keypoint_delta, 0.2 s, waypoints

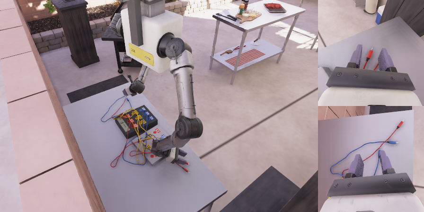R -259 1029 1264, -56 63 53, 72 6 69, 44. L 127 1109 723, 88 46 -12, -14 0 -99, 44. Base. Camera 1163, -1 68 73, 100 2 0

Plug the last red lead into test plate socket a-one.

R508544516485477502478472509 L500500500 B500500500
